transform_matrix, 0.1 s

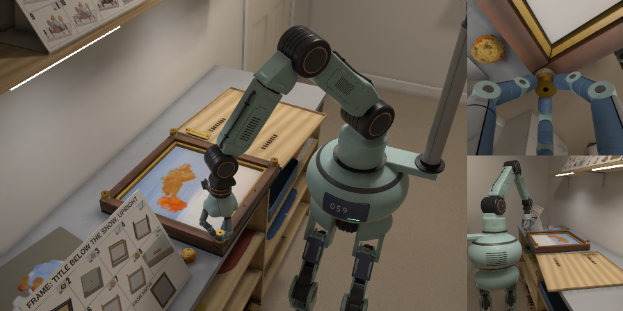R 375 -298 86, 2 -1 -100, -44 90 -1, 21, tips 0 -19 146, 17 9 146, -15 9 146. Base. Camera 1312 150 1110, -74 -32 -59, -41 91 1
matrix: -0.900 -0.435 0.016 0.375 -0.436 0.900 -0.007 -0.298 -0.011 -0.013 -1.000 0.086; gripper: 0.021; thumb: 0.000 -0.019 0.146; index: 0.017 0.009 0.146; middle: -0.015 0.009 0.146
base: 0.000 0.000 0.000

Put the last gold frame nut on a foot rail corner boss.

matrix: -0.900 -0.435 0.016 0.375 -0.435 0.900 -0.007 -0.298 -0.011 -0.013 -1.000 0.081; gripper: 0.006; thumb: 0.000 -0.012 0.143; index: 0.007 0.003 0.141; middle: -0.007 0.005 0.142
